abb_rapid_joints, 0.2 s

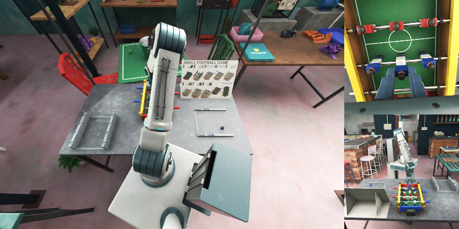R joints 81 45 26 104 -31 38 29, 301 -448 125, 0 0 -100, -91 -40 0, 22. Torso joints 592. Base. Head -67 56. Camera -49 84 812, 22 -51 -83, -92 -39 0
MoveAbsJ [81.4,45.4,26.3,104.1,-30.9,37.7,29.2], vmax, fine, tool0;
g_MoveTo 22.0;
Set_torso [592.4];
Set_base [0.0,0.0,0.0];
Set_head [-67.3,56.1];

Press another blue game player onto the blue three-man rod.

MoveAbsJ [81.4,45.4,26.2,104.1,-30.9,37.7,29.2], vmax, fine, tool0;
g_MoveTo 11.3;
Set_head [-67.2,56.0];
